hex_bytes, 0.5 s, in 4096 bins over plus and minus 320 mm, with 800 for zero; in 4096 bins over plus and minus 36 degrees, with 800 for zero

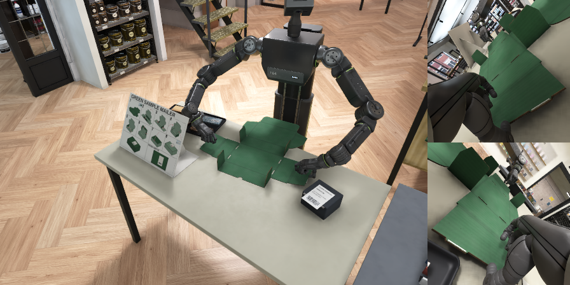R -69 1002 1260, 9 97 -21, 76 -20 -62, 28, tips 13 10 92, 13 65 92, 5 37 62, -8 34 55, -18 33 50. L 365 1000 1000, -22 98 -3, 90 19 -38, 28, tips 12 -10 92, 13 -65 92, 5 -36 62, -8 -34 55, -18 -33 50. Base. Camera 1023, -3 62 78, 100 5 0

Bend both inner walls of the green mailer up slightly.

8098C975B660808831BB38078107FC8008008008008008008008008008008008008057347589957FD7D1BB18067F37F6800800800800800800800800800800800800800800800
